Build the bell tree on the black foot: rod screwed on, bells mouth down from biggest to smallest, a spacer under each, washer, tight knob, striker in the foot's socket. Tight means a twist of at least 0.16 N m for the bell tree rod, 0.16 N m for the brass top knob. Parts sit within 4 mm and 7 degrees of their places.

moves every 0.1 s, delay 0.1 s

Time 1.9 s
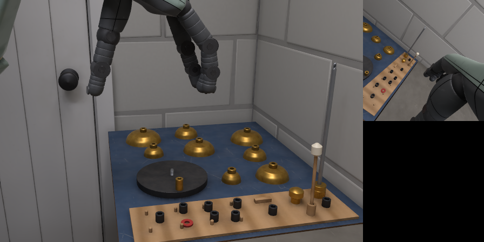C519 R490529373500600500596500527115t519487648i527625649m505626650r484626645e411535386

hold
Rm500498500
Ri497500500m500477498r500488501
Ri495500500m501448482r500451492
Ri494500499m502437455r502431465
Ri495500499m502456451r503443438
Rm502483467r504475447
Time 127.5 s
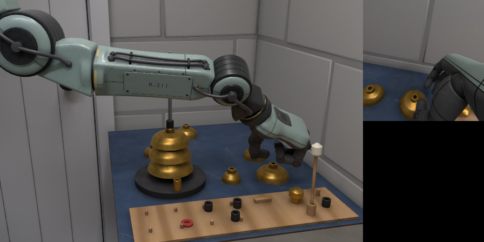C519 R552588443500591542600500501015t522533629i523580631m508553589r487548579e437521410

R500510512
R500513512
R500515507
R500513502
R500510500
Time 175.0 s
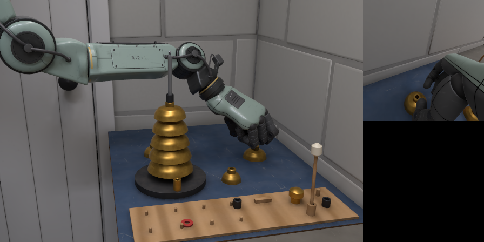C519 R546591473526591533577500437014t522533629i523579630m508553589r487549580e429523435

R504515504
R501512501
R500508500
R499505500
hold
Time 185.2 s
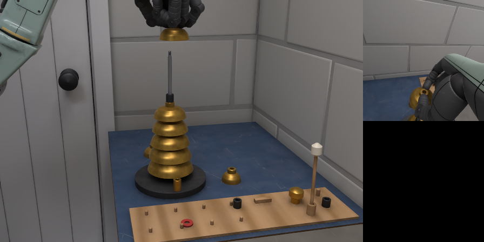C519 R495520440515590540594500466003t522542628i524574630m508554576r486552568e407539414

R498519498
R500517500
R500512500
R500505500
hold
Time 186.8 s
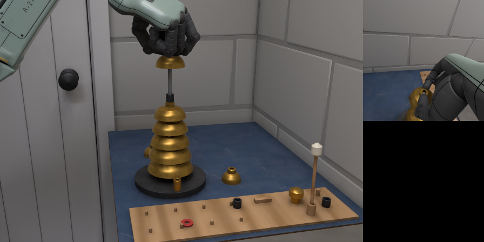C519 R494532440514591539594500466003t522542628i524574630m508554576r486552568e396543412

R500500498t503510496i502489495
R502500497
R502500499
R502500501
R501501501
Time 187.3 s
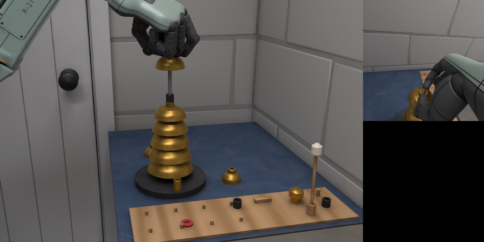C519 R494533440514591539594500467003t524542628i525573631m508554576r486552568e396543412

R499502500
R499502500
hold
hold
R500512500
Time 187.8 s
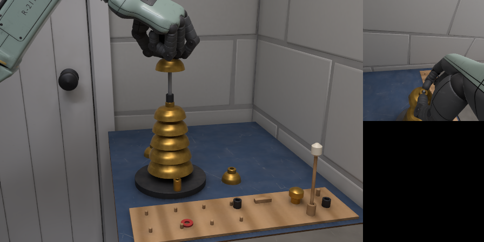C519 R494533440514591539594500466003t524542628i525573631m508554576r486552568e396543412

R500525500
R499532500
R499533500
R500526500
R500516500
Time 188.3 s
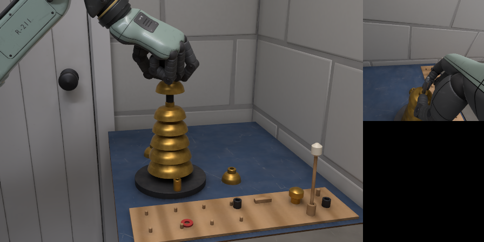C519 R494549440514591539594500467003t524542628i525573631m508554576r486552568e385545410

R500507500
R500502500
hold
hold
Rt500505498i500495498
R500499500t499500500i500499500
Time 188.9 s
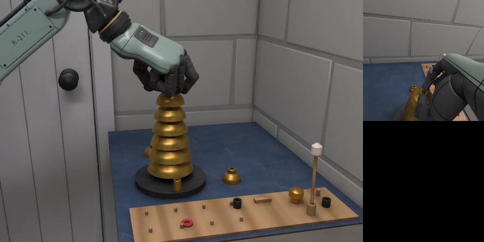C519 R494551440514591539594500466003t524542628i524573631m508554576r486552568e384545410

R500498500t500499500i500501500
R499498499
R499498496t501499499i500501499
R498497493t500499500i500501500
R495495488t500495500i500505500m500500501r500500501
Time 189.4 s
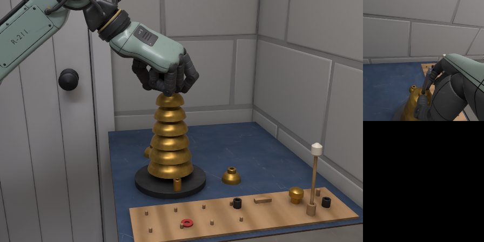C519 R494550439514591539594500466005t524540628i524575630m508554576r486552568e384545410

R494495482t499494500i499504500m500499506r500498505
R499499476501498500500t499495500m500498509r500499506
R505505472500496500500m500498509r500499506
R515515470500495500500m500500507r501499506
R524524471500493500500r501498505
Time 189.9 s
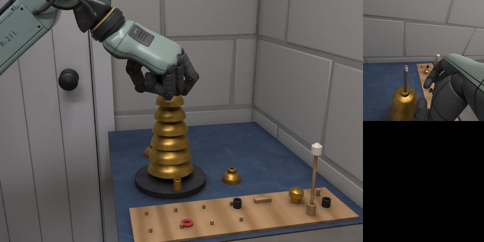C519 R494550427513591540596500470012t523534629i523579631m508552586r486550575e384545407

R530530473500492500500m500501502r500499504
R533533475500492500500m500500501r500499502
R534534477499492500500
R534535478499492499500
R533535481500492499500
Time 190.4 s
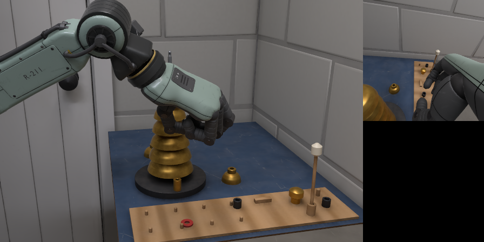C519 R511568413505591542599501487013t522534629i523579631m508552589r487548580e398542402

R531534484500493499500
R528533489499494499500
R524533495499495499500
R517528502499496499500
R510520507499498499500
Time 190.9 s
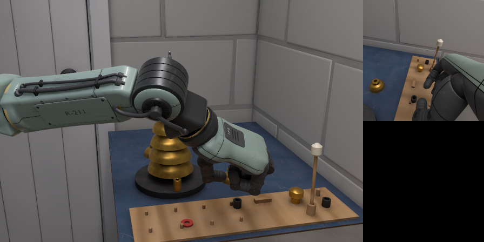C519 R526587406499590543600501500013t522534629i523579631m508552589r487548580e413536397

R504511506
hold
hold
R500500501
hold
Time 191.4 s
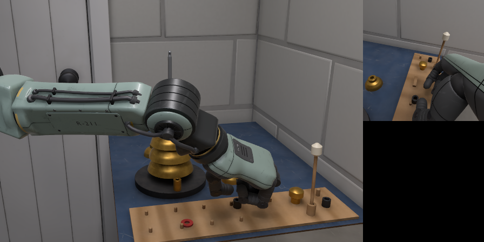C519 R528591408500591542600500501013t522534629i523579631m508552589r487548580e414536398

hold
R500506507t500501500i500499500
R500511513
R499514511
R500515505
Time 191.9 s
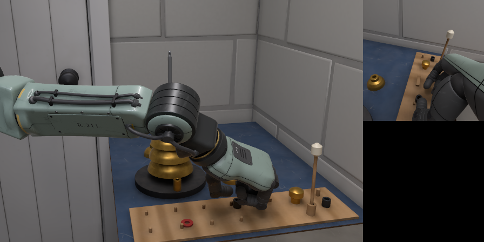C519 R528594412499591542600500501012t523535628i523578631m508552589r487548580e414536399

R500513502
R500509500
hold
R500501500
hold
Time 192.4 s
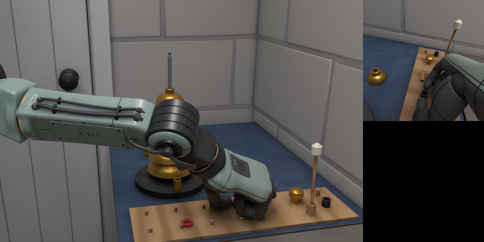C519 R528599412500591542600500501012t523535628i523578631m508552589r487548580e414536399

hold
Rt500501500i500498500
Rt500504500i501495500
Rt499500500i501495500
Rt500499500i501495500
Ri500495500
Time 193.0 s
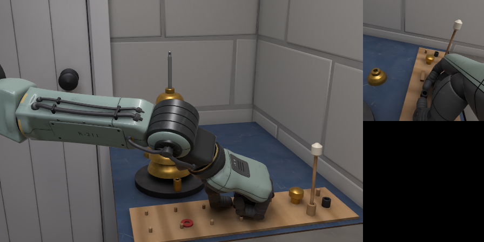C519 R528599412500591542600500501009t522535629i524573631m508552589r487548580e414536399

Ri500495500
Ri500495500
Ri501495500
Ri501495500
Rt500502499i500499499
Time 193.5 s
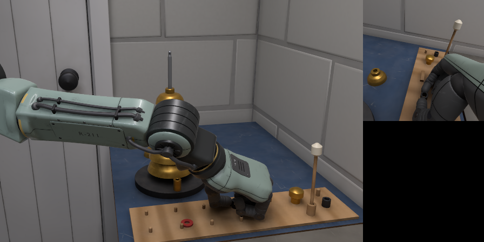C519 R528599412500591542600500501006t522534629i525566631m508552589r487548580e414536399

Rt500506498i500497497m500500498r500500498
Rt500509497i501494496m500500496r500500496
R500499500i501492496
R501496500t501509496i502491495m500500496r500500496
R501492500m500500496r500500497
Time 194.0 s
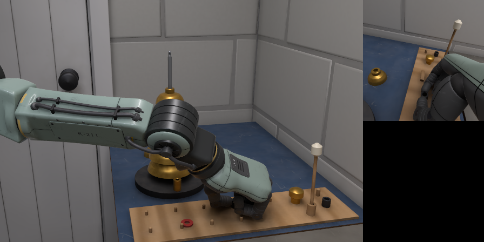C519 R527599412500591542600500501003t522537629i525566631m508552585r487548575e414536399

R501484500t501509496i502491495m500500496r500500497
R499478501m500500496r500501497
R496471503
R492464506m500500496r500501497
R488458509
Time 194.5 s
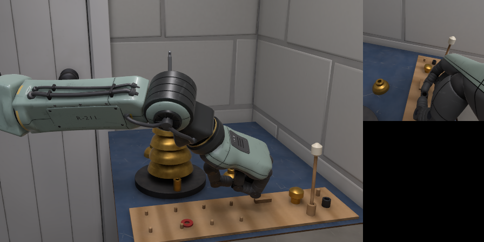C519 R526585413500591542600500500003t523537629i525566631m508552578r487549571e411538400

R485455511500501500500m500501498r500501497
R482455513
R481455514501501501500
R480456514m500501499r500502499
R480456515501501501500
